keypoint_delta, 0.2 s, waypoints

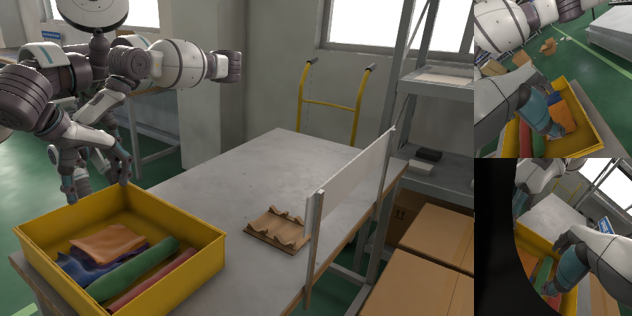R -304 371 652, -1 100 0, 62 1 79, 90, tips 21 3 153, 30 113 155, 6 113 155. L -367 372 831, 0 100 0, 62 0 78, 90, tips 21 -3 153, 30 -113 155, 6 -113 155. Base. Camera 1465, 0 42 91, 100 -1 0

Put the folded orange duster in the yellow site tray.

done
